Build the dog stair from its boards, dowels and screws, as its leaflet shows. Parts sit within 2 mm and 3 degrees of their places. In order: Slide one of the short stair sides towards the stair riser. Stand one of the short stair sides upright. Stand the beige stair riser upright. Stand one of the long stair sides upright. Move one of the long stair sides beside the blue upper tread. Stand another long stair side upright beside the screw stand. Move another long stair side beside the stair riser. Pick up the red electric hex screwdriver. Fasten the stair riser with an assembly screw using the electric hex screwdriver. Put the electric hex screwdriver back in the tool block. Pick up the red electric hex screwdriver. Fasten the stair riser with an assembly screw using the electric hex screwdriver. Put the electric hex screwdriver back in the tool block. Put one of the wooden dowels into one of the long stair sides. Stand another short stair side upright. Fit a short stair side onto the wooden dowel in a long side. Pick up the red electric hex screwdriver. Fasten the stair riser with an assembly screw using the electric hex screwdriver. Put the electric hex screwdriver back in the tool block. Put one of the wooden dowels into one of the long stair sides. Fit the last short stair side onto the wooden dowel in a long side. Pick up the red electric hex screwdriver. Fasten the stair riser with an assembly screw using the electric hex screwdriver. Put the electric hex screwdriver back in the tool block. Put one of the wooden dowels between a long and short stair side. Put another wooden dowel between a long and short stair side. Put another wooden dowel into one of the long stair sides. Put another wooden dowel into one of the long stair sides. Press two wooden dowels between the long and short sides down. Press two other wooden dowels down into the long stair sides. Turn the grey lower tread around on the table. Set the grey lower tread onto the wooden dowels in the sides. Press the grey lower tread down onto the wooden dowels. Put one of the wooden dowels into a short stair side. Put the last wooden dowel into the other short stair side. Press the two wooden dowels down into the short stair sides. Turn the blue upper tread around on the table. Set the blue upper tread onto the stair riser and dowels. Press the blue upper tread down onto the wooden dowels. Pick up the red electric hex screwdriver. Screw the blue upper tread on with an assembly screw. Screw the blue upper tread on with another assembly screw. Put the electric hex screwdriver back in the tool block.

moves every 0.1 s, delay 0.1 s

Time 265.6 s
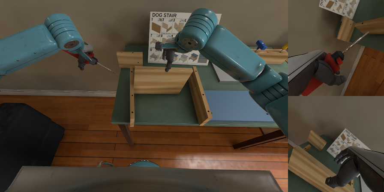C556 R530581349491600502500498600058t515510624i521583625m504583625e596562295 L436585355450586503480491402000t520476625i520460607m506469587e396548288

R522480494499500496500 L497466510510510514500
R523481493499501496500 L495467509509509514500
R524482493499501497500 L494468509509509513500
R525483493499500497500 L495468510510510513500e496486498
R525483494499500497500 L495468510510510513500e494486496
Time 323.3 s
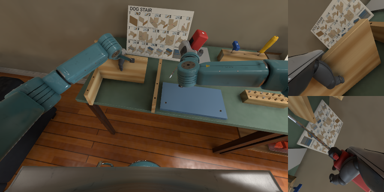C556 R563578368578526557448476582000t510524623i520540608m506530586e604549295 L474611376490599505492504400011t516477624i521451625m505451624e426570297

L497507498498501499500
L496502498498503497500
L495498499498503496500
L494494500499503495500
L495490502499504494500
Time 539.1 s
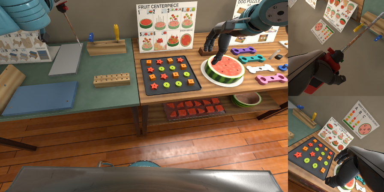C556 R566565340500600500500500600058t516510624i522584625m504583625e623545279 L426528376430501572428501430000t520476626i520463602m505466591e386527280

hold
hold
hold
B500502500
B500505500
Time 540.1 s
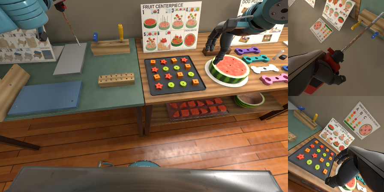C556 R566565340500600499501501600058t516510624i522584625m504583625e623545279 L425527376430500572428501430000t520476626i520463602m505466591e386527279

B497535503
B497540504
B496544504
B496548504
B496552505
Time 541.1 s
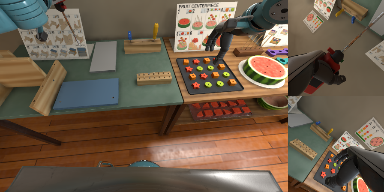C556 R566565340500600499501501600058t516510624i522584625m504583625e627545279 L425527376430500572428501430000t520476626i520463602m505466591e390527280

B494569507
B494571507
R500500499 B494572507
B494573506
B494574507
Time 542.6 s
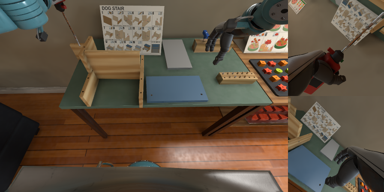C556 R566565340500600499501501600058t516510624i522584625m504583625e627545279 L425527376430501572428501430000t520476626i520463602m505466591e390527279

B496555505
B496551505
B496547504
B496543504
B497539504
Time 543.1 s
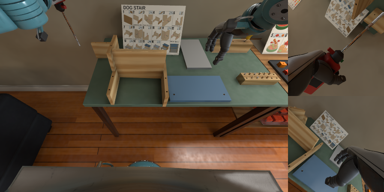C556 R566565340500600499501501600058t516510624i522584625m504583625e626545279 L425528376430501572428501430000t520476626i520463602m505466591e389527279

B498534503
B498529503
B498524502
B498520502
B499515501
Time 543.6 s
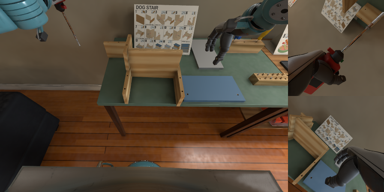C556 R566565340500600499501501600058t516510624i522584625m504583625e624545279 L425528376430501572428501430000t520476626i520463602m505466591e386527279

B499509501
hold
hold
hold
hold
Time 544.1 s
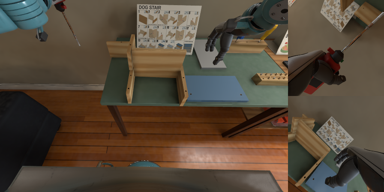C556 R566565340500600499501501600058t516510624i522584625m504583625e623545279 L425527376430500572428501430000t520476626i520463602m505466591e386527279

hold
hold
hold
R491504509 L507504505499500498500
R480508518 L514510510499501495500
R472511526500501500500 L519514515499502494500
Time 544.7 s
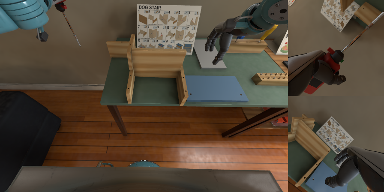C556 R565565341500600499501501600058t516510624i522584625m504583625e622545281 L426528377430501572428501430000t520476626i520463602m505466591e387527280

R469512529 L520515516500502493500
R467512530501501500500 L522516516500502493500
R466513530 L523517516500502493500
R465513531501501500500 L524519517499502493500
R465513532 L523520516499502492500
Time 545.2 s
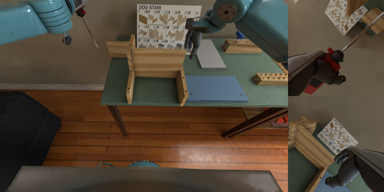C556 R549572356500600499502501600058t516510624i522584625m504583625e606548294 L437537385433509574427510432000t520476626i520463602m505466591e395531289

R466513531502501500500 L521521513499502492500e515509512
R467513531 L518522509499501493500e514509510
R468512529502501500500 L515522505499501494500e510511507
R470511527 L512521503500501494500e508512505
R475510522 L508520501499500495500e507511504
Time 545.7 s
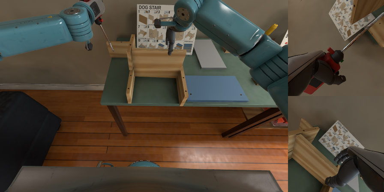C556 R532578372500600500504500600058t516510624i522584625m504583625e586549303 L447548391436518575427518434000t520476626i520463602m505466591e403537295

R481506518 L507516500499500496500e504507502
R490503510501501501500 L504509499
hold
R500500500
hold
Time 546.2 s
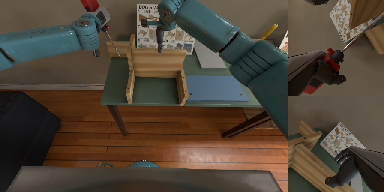C556 R523581379500600500505500600058t516510624i522584625m504583625e575548305 L450555391437521575428522434000t520476626i520463602m505466591e405541296

hold
R500513500
R500526500
R500535500
R500537500e500515496
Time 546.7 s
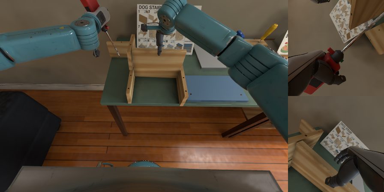C556 R523588379500600501505499600058t516510624i522584625m504583625e575553304 L450555391437521575428522434000t520476626i520463602m505466591e405541296

R500536500e500514496
R501533500
R500528499
R500520500
R500512500
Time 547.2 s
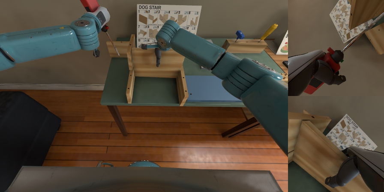C556 R523604379500600500505500600058t516510624i522584625m504583625e575559303 L450556391437521575428522434000t520476626i520463602m505466591e405541296

R500508500
R500509499
R500511499
R501511499499500499500t499501500
R501511498
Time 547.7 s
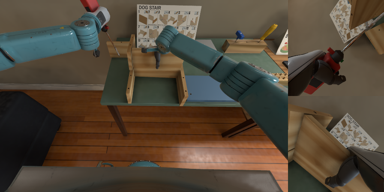C556 R523607380499600502505498600058t515510624i522584625m504583625e574560303 L450555392437521575428522434000t520476626i520463602m505466591e405541297

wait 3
Ri500495500m500495500
Rt500499500
Ri500495500m500495500
Ri500495500m500495500
Ri500495500m500495500
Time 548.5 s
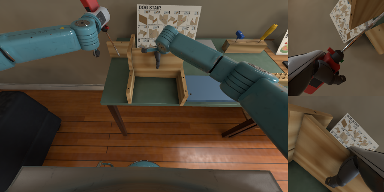C556 R523607380499600502505498600054t515510624i522579625m504578625e574560303 L450555392437521575428522434000t520476626i520463602m505466591e405541297

Ri500495500m500495500
Ri500495500m500495500
Ri500495500m500495500
Ri500495500m500495500
Ri500495500m500495500
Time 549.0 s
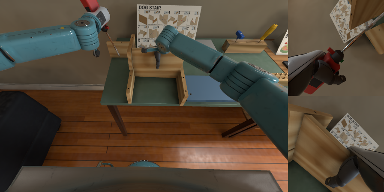C556 R523607380499600502505499600046t515510624i521571625m504571625e574560303 L450555392437521575428522434000t520476626i520463602m505466591e405541297

Ri500495500m500495500
Ri500495500m500495500
Ri500495500m500495500
Ri500495500m500495500
Ri500495500m500495500
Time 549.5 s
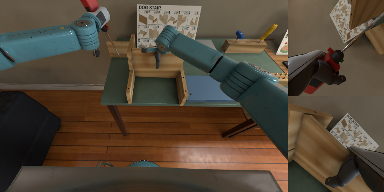C556 R523607380499600502505499600038t515509624i521563626m504562625e574560303 L450555392437521575428522434000t520476626i520463602m505466591e405541297

Ri500494500m500495500
Ri500494500m500495500
Ri500494500m500495500
Ri500494500m500494500
Rt501509500i499497499m500499499
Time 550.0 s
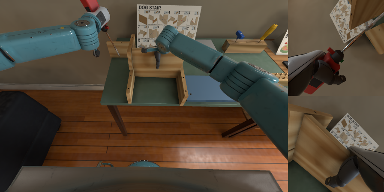C556 R523607380499600502505499600030t515509624i522554626m504554626e574560303 L450555392437521575428522434000t520476626i520463602m505466591e405541297

Rt502526496i498488494m500495496
Rt503542489i498478487m501489493
Rt504544482i498471481m501485490
Rt504538484
Rt505544480i497469482m500483492
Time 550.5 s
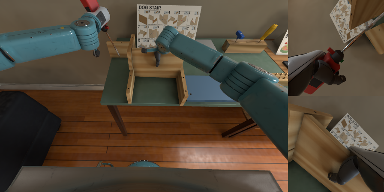C556 R523607380499600502505498600012t516524623i520550624m505551623e574560303 L450555392437521575428522434000t520476626i520463602m505466591e405541297

hold
hold
Ri496469481
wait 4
R500511498
R500511498497500500500
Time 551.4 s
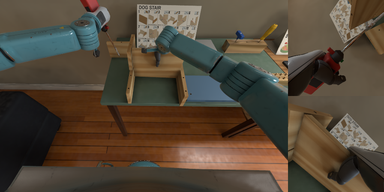C556 R523607380500600502505498600011t516524624i521550625m505550625e574560303 L450555392437521575428522434000t520476626i520463602m505466591e405541297

hold
hold
R501511499497500499500
hold
hold
hold
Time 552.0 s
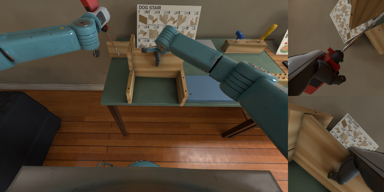C556 R523607380500600502504498600011t516524624i521549625m505550625e574560303 L450555392437521575428522434000t520476626i520463602m505466591e405541297

L502508502499500496500
L504514502499499492500
L506518502498499490500
L506517501498499490500
L505514501499500492500
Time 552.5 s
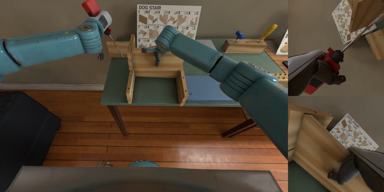C556 R523607380500600502504498600011t516524624i521549625m505550625e574560303 L452561392439529574431528433000t520476626i520463602m505466591e406544297

L503511502499500494500
L502506502499500496500
hold
L500501501
hold
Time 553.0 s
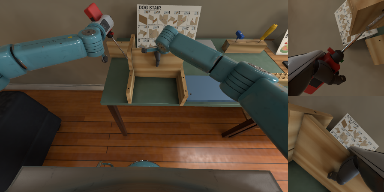C556 R523607380500600502504498600011t516524624i521549625m505550625e574560303 L453565392442534574434533433000t520476626i520463602m505466591e407547297

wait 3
L500501503
hold
hold
L501501501
hold
hold
L497503501498498497500
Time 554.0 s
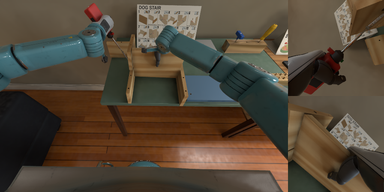C556 R523607380500600502504498600011t516524624i521549625m505550625e574560303 L453565392441534574434533433000t520476626i520463602m505466591e407547297

L493505500496496494500
L490509499495494492500
L488512499494493490500
L488515500493492489500
L488516500492492489500
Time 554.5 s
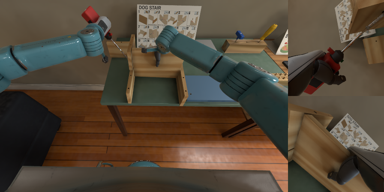C556 R523607380500600502504498600011t516524624i521549625m505550625e574560303 L449569391440544567443535426000t520476626i520463602m505466591e406548297

L489516500492493489500
L490515500493493489500e499501499
L492515500493494490500
L493514500492494491500
L493515499491494491500
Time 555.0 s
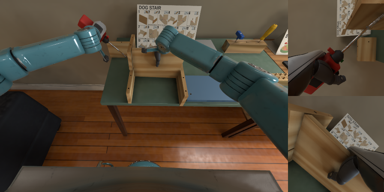C556 R523607380500600502504498600011t516524624i521549625m505550625e574560303 L444578390443563553460535415000t520476626i520463602m505466591e406550296

L494516499491493491500
L493518498489492490500
L494520498488492489500
L494521498487493489500
L495521498486493490500
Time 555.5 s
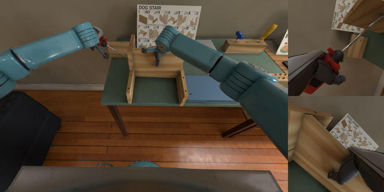C556 R523607381500600502504498600011t516524624i521549625m505550625e574560303 L440587388450580533477525406000t520476626i520463602m505466591e407551297

L496520497486493490500
L497519497487494490500e505499503
L499513499492497494500
L499504501497499498500
hold
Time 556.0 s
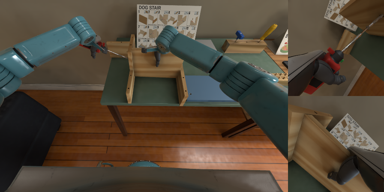C556 R523607380500600502504498600011t516524624i521549625m505550625e574560303 L438597385462592510489507401000t520476626i520463602m505466591e410552298

hold
hold
L501501501
L501503501499499498500
L500505501498499497500
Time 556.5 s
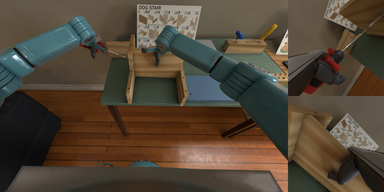C556 R523607380500600502504498600011t516524624i521549625m505550625e574560303 L438597385462592510490506401000t520476626i520463602m505466591e410552298

L500506501497499496500
L500506500497499497500
L501506500497499497500
L501506501498500497500
L501507501498500497500
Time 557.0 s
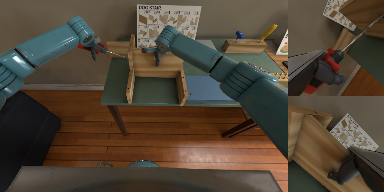C556 R523607380500600502504498600011t516524624i521549625m505550625e574560303 L438600384468595505492502400000t520476626i520463602m505466591e410553298

L501507500498499497500
L501506500497499497500
L501505501497500497500
L501506501498500497500
L501506501498500497500
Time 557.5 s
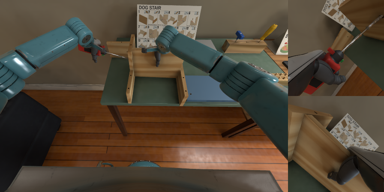C556 R523607380500600502504498600011t516524624i521549625m505550625e574560303 L438603384474597501493499400000t520476626i520463602m505466591e410554298

L501506500497499497500
L501505501497499497500
L502506500498500497500
L501506501498500497500
R500501501500500500500 L500499501500500500500
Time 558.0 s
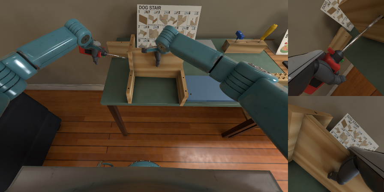C556 R523607380500600502504498600011t516524624i521549625m505550625e574560303 L438606383479598497493495400000t520476626i520463602m505466591e411555298

L501496502501500502500
hold
hold
hold
hold
L500500500
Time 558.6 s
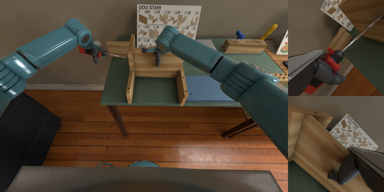C556 R523607380500600503504497600011t516523624i521549625m505550625e574560302 L438606383478598497494496400000t520476626i520463602m505466591e411555297

L501505500500500497500
L501512500499500493500
L501516500499500491500
L501516500500500490500
L501516500500500490500
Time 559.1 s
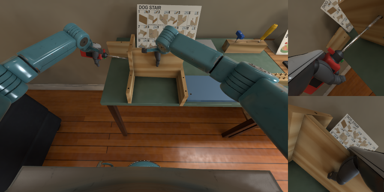C556 R523607380500600503504497600011t516523624i521549625m505550625e574560302 L439611383488599496493496400000t520476626i520463602m505466591e410557296

L501514500499500491500
L501509500499500494500
L501505501500500497500
hold
hold
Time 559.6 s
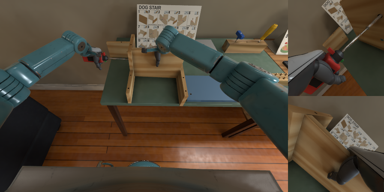C556 R523607380500600503504497600011t516523624i521549625m505550625e574560302 L440616383499600496492496400000t520476626i520463602m505466591e410561295

hold
L500499500
hold
L501499500
L502499500
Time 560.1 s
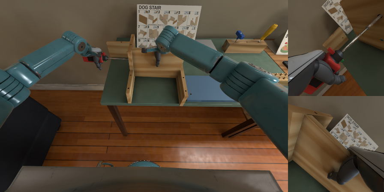C556 R523607380500600503504497600011t516523624i521549625m505550625e574560302 L440616383499600496492496400000t520476626i520463602m505466591e410561295

hold
L502499500
hold
hold
hold
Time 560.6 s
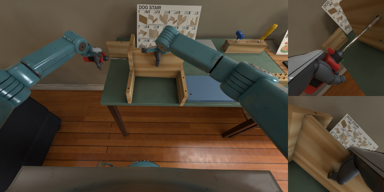C556 R523607380500600503504497600011t516523624i521549625m505550625e574560302 L441616383499600496492496400000t520476626i520463602m505466591e410561295

hold
hold
L500499499
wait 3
R500502500498500500500
R500502501
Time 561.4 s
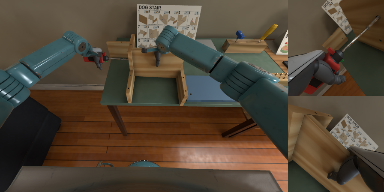C556 R523607380500600503504497600011t516523624i521549625m505550625e574560302 L441616383499600496492496400000t520476626i520463602m505466591e410561294

R500502501498500500500
R500502501497500500500
hold
hold
hold
L502499500
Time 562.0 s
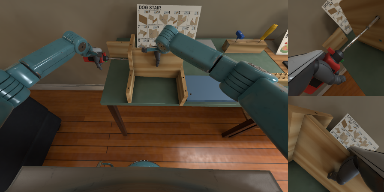C556 R523607381500600502504498600011t516523624i521549625m505550625e574560303 L441616383499600496492496400000t520476626i520463602m505466591e410561295

L504499500
L505499500
L505500501
L505500501
L505499500
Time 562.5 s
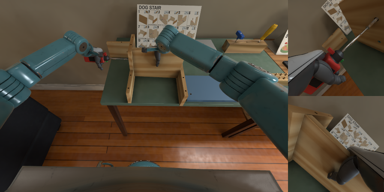C556 R523607381500600502504498600011t516523624i521549625m505550625e574560303 L442616383499600496493496400000t520476626i520463602m505466591e410561295

L505499500
hold
hold
hold
L505498501
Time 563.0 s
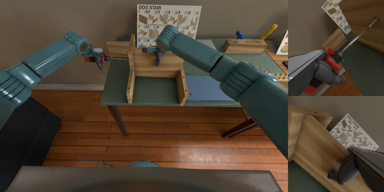C556 R523607381500600502504498600011t516523624i521549625m505550625e574560303 L443616382500600495493495400000t520476626i520463602m505466591e411561295

hold
hold
hold
hold
L506499500
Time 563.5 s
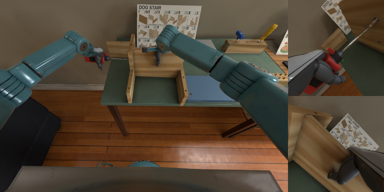C556 R523607381500600502504498600011t516523624i521549625m505550625e574560303 L443616383500600495493495400000t520476626i520463602m505466591e411561295

L507499500
hold
L507498501
L508498501
hold
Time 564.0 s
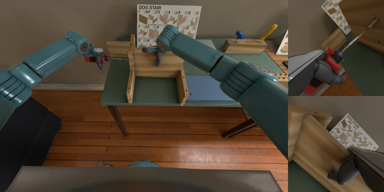C556 R524607381500600502504498600011t516523624i521549625m505550625e574560303 L443616382500600495493495400000t520476626i520463602m505466591e411561295

hold
hold
L508498500
hold
hold
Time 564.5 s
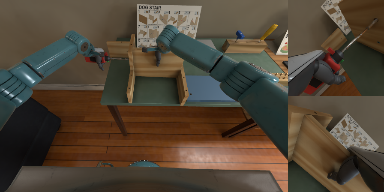C556 R524607381500600502504498600011t516523624i521549625m505550625e574560303 L444616382500600495494495400000t520476626i520463602m505466591e411561295

L507498501
hold
hold
hold
hold
